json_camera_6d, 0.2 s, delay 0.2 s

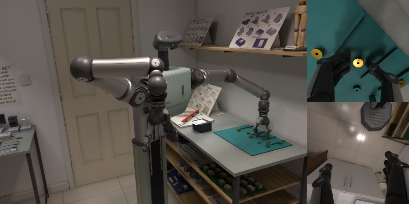R 25 162 999, 5 96 27, 75 -21 63, 126, tips 0 -75 145, 23 74 147, 0 74 147, -23 74 147. L 805 244 1832, 5 96 27, 84 11 -54, 36, tips 0 28 145, 23 -26 147, 0 -26 147, -23 -26 147. Base. Camera 800, -5 -96 -27
{"right": {"position": [0.025, 0.162, 0.999], "rotation": [-0.661, -0.168, 0.732, 0.749, -0.212, 0.628], "gripper": 0.126, "thumb": [0.000, -0.075, 0.145], "index": [0.023, 0.074, 0.147], "middle": [0.000, 0.074, 0.147], "ring": [-0.023, 0.074, 0.147]}, "left": {"position": [0.805, 0.244, 1.832], "rotation": [0.546, -0.252, 0.799, 0.836, 0.109, -0.538], "gripper": 0.036, "thumb": [0.000, 0.028, 0.145], "index": [0.023, -0.026, 0.147], "middle": [0.000, -0.026, 0.147], "ring": [-0.023, -0.026, 0.147]}, "base": [0.000, 0.000, 0.000]}

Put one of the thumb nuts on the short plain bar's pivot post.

{"right": {"position": [0.025, 0.162, 0.999], "rotation": [-0.661, -0.168, 0.732, 0.749, -0.212, 0.628], "gripper": 0.126, "thumb": [0.000, -0.075, 0.145], "index": [0.023, 0.074, 0.147], "middle": [0.000, 0.074, 0.147], "ring": [-0.023, 0.074, 0.147]}, "left": {"position": [0.804, 0.244, 1.832], "rotation": [0.547, -0.253, 0.798, 0.836, 0.108, -0.538], "gripper": 0.026, "thumb": [0.000, 0.021, 0.145], "index": [0.023, -0.020, 0.147], "middle": [0.000, -0.021, 0.147], "ring": [-0.023, -0.019, 0.147]}, "base": [0.000, 0.000, 0.000]}
